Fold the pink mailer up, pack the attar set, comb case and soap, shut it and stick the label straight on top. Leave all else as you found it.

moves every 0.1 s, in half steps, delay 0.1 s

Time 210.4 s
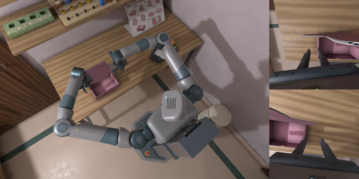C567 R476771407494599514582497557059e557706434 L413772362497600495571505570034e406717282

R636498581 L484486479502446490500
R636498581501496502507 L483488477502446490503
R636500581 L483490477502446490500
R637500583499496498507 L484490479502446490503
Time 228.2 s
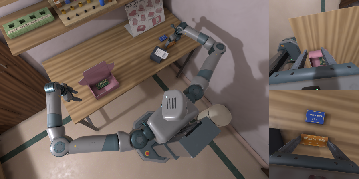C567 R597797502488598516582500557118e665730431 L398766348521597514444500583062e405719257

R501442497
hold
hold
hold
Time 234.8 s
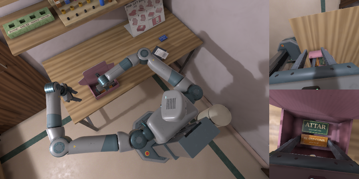C567 R443798377488598517583500556128e523721410 L398766348521597515444500583062e405719257

hold
R502492499
R504462498
R504424500
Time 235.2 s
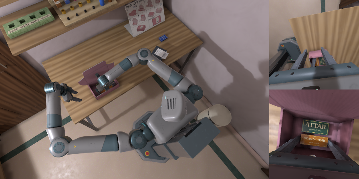C567 R443798377488598517582500557128e523721410 L398766348521597515444500583062e405719257

R505386502
R512364508
R535370528
R559388552
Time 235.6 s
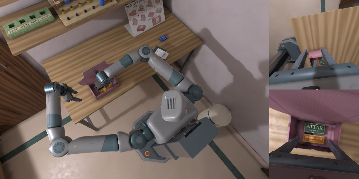C567 R444782378488598517582500557128e525713410 L398766348521597515444500583062e405719257

R586426577
R604458593e600470584
R614484602
R618494605
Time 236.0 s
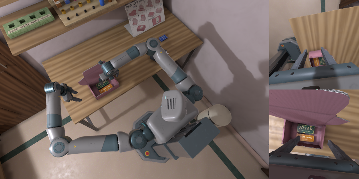C567 R456771389488598517582500557128e536705419 L398766348521597515444500583062e405719257

R619500606
R619502606
R618502609
R617500612499500498497
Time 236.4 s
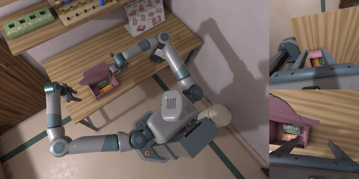C567 R474771405487598517582501557128e555704432 L398766348521597515444500583062e405719257

R613500613
R610498617502500499497
R608498618502500499500e630514540
R608498618e627516532
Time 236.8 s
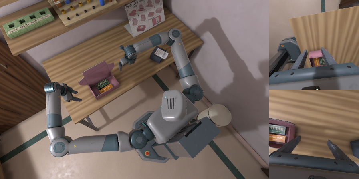C567 R491771422487598517582501557122e576707442 L398766348521597515444500583062e405719257

R608498616e628514525
R608498618499500498496e625518520
R608498618
R608498618500500500497
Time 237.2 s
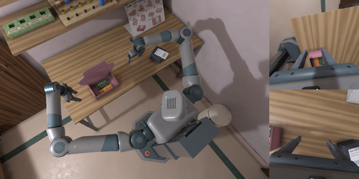C567 R507771440488598517582500557118e596709446 L398766348521597515444500583062e405719257

R608498618
R608498618
R608498618
R608500618502500499495e586516492
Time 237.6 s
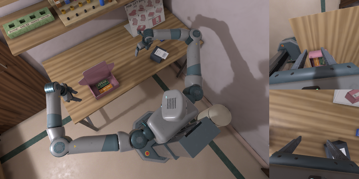C567 R524771458487598517582501557115e615713447 L398766348521597515444500583062e405719257

R608500618
R607498618
R607498618
R608498618502500499496
